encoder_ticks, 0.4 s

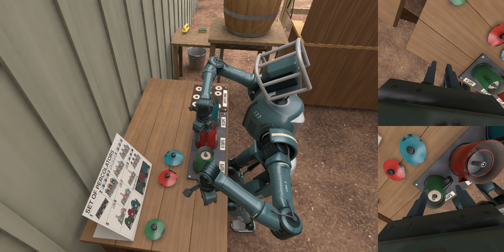R joints 110 6 -98 96 -70 83 -64, 376 57 205, 0 0 -100, -48 -88 0, 69. L joints 120 91 -102 116 -82 106 -132, 331 429 222, 1 0 -100, 36 -93 0, 24. Torso joints 370. Base. Camera 347 860 1103, 8 -69 -72, -99 -12 0
3304,2115,937,3136,1248,2991,1320,69,3416,3084,892,3371,1114,3259,542,24,370,0,0,2048

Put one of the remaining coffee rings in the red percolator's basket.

3296,2294,892,3206,1218,2985,1218,69,3418,3083,893,3370,1115,3262,543,24,369,0,0,2048
